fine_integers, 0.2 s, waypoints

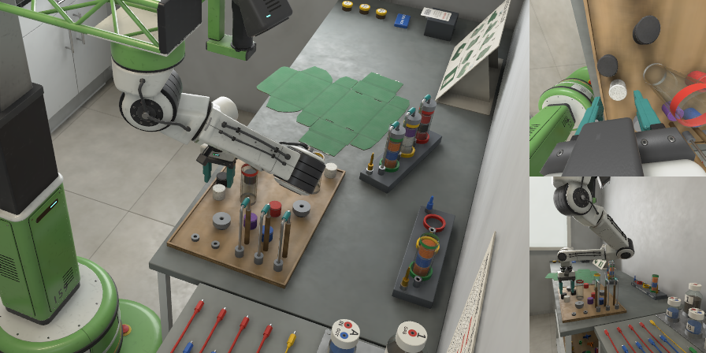R 332 323 876, 0 0 -100, 99 10 0, 56. Base. Camera 939 -976 2121, -26 71 -65, 92 38 6
33177,32283,87611,21012,23347,-32,5618,0,0,0

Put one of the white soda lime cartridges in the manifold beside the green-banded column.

33214,32307,87469,21033,23338,-19,5617,2,-5,-5
